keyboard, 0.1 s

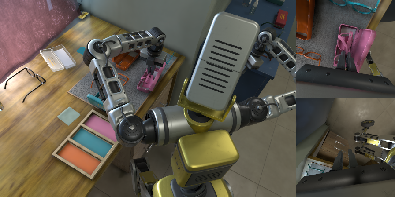R 490 815 826, -24 97 -8, 30 0 -96, 17. L 100 886 867, 0 100 0, 93 0 -37, 6. Base. Camera 961, 8 78 62, 100 -10 0

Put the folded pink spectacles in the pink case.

L> f3 x6
